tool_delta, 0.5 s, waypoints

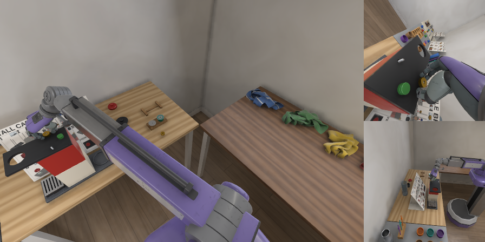R -569 589 446, -26 93 25, -81 -7 -59, 29, tips 14 25 121, 24 68 122, 6 69 123, -7 29 65, -16 31 56. Base. Camera 894, 0 75 66, 100 0 0

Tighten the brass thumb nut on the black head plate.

R496499502462508402499t501501500i500501501m500498500r499502509l499500510 B500500500
